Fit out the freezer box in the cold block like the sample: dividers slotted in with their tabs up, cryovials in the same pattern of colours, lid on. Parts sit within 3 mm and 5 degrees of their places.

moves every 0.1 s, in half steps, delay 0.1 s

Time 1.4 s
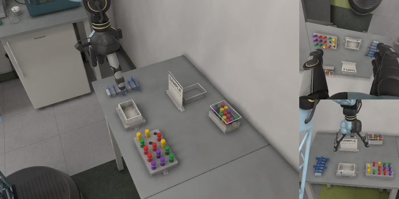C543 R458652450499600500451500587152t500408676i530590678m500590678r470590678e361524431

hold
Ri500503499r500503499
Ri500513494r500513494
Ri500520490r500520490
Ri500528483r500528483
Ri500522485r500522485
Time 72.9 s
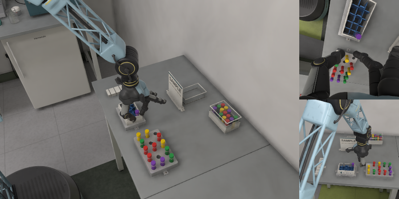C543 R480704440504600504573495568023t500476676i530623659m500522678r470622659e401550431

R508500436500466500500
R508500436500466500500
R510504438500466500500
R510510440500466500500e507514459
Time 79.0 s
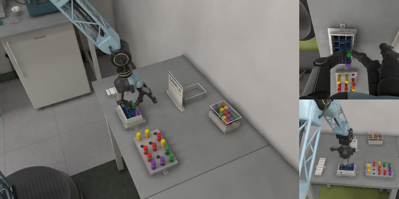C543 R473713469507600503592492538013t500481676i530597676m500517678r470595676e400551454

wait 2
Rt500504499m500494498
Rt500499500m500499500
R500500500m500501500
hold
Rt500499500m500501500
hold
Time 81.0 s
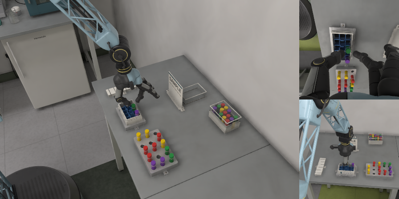C543 R473707467508600503591492541023t500476676i530608669m500522678r470607670e397548453

R523494443498466500500i500511492m500501500r500511491
R523500443500464500500i500507494r500507494
R524500440500464502500i500505496r500505496
R524500438498464502500
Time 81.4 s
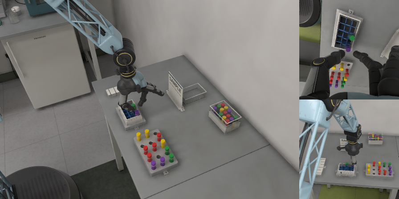C543 R478704457506600504579493561024t500476676i530623659m500522678r470621660e399548442

R522502441498466500500i500503497r500501499
R523500443498466500500
R524500440500466500500i500501499
R524504440500464500500r500504497
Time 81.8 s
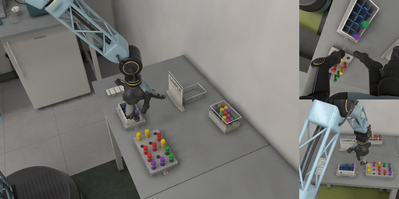C543 R483705444504600504561494579024t500476676i530624657m500523678r470622659e402551431

R523510443498466500500
R517520457498476500500r500503497
R511526476500486500500
R503520492
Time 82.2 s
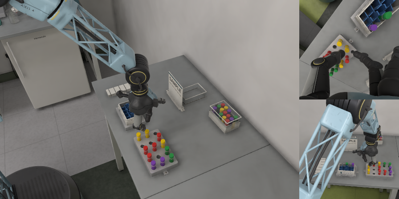C543 R487706433503600505541495591024t500476676i530625657m500523678r470625657e405556421

hold
hold
hold
hold
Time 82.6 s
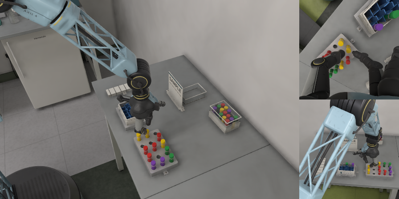C543 R488709431502600505538494592024t500476676i530625657m500523678r470625657e407557419

R500512498
R500526500
R500534500
R502528500
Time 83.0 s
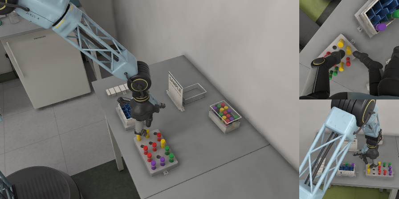C543 R488713431502600505539494592024t500476676i530625657m500523678r470625657e408559419

R500516500
hold
hold
Rt500502500m500498500
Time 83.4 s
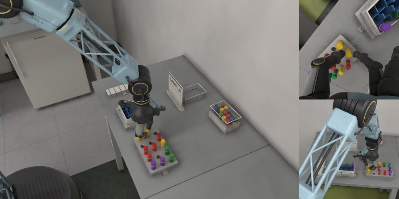C543 R488716431502600505539494592024t500476676i530625657m500523678r470625657e410561419

Rt500505500m500494500
hold
Rt500505500m500494500
Rt500502500m500498500
Rt500503499i500498501m500495498r500498501
Rt500505498i500494505m500490496r500493506
